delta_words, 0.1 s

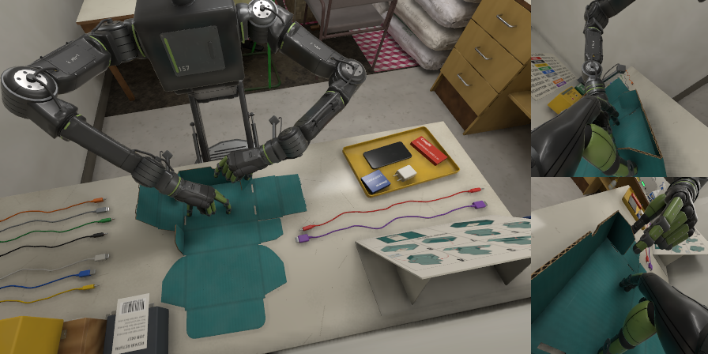R -212 741 335, 5 96 -26, 99 -3 10, 96, tips 15 -14 122, 24 106 123, 6 106 125, -9 40 66, -21 39 59. L -136 675 422, -44 89 -9, 88 45 17, 56, tips 13 3 124, 15 -93 125, 6 -43 74, -10 -40 66, -21 -39 60. Base. Camera 755, -4 85 52, 100 5 0

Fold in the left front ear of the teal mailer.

R left 3 down 15 away 2 tipleft 2 close 6t503503501i503493503m500500500r500500500l500500500 L left 22 down 3 away 13 ccw 1 tipright 2 close 5t502495501i501501500m500500500r500501500l500500500
